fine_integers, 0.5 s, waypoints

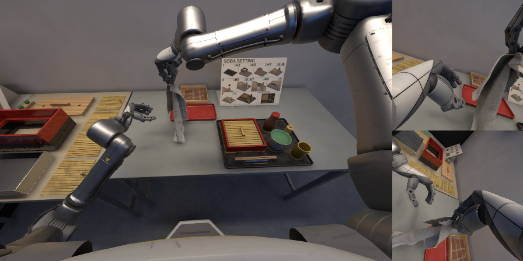R 662 77 1150, 23 -6 -97, 49 87 6, 0, tips 17 44 133, 25 60 135, 6 60 135, -11 54 131. L 616 186 1007, 44 -67 -59, -88 -45 -15, 36, tips 14 -25 134, 25 -76 135, 6 -77 135, -11 -77 131. Base. Head -3 50. Camera 133 -2 1452, 64 -3 -77, -5 -100 0
66198,7670,115016,7402,28063,35,0,1750,4371,13323,2505,5974,13517,642,5973,13494,-1104,5421,13125,61639,18635,100724,21071,-13970,11749,3581,1428,-2466,13442,2490,-7632,13539,618,-7702,13498,-1117,-7722,13110,0,0,0,-513,8730

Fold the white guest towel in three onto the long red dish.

66703,8285,115303,7915,27891,-39,0,1844,5821,12801,2303,4928,13076,616,5520,13280,-1105,5414,13125,61439,18006,100950,20750,-10848,12673,3605,1383,-2445,13442,2486,-7652,13566,634,-7775,13451,-1120,-7751,13115,1,4,0,-497,8729
